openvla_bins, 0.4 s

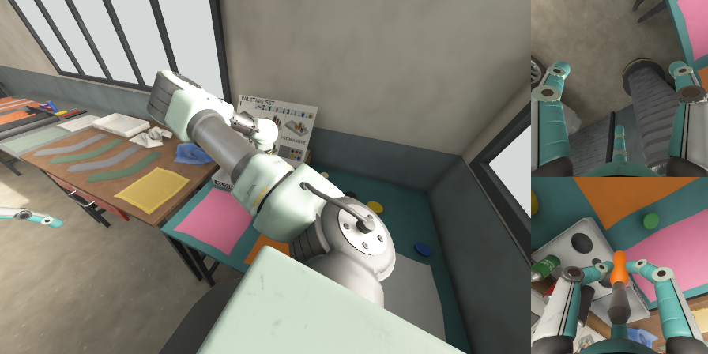R -6 33 731, 0 75 67, -99 8 -9, 18, tips 0 -18 146, 15 9 146, -14 8 146. L -477 142 313, 0 74 67, 50 -58 64, 142, tips 0 82 147, 71 -41 147, -71 -41 147. Base. Head -60 42. Camera 664, 0 -74 -67

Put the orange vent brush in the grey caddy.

143 111 166 128 128 128 6 128 128 128 127 128 128 128 128 128 128 128 128 128 128 128 255 128 128 128 128 128 128 128 128 128 128 128 128 128 128
